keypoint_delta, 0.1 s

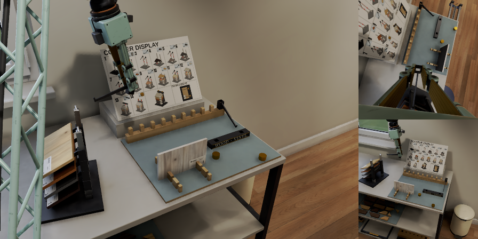R -162 499 1044, 23 97 6, 60 -9 -80, 22. Base. Camera 809, 1 53 85, 100 -2 0

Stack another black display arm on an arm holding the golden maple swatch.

R448487466530493491509495506 B500500500
